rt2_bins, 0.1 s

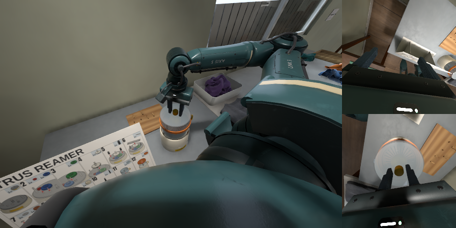R 320 -288 1035, 1 0 -100, 90 44 1, 36. L 505 314 1252, 0 0 -100, 0 -100 0, 110. Base. Head -42 48. Camera 88 -53 1385, 50 -45 -74, -67 -74 0

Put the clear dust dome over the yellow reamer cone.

0 128 128 137 128 128 128 172 128 128 128 128 128 128 0 128 128 128 128 128
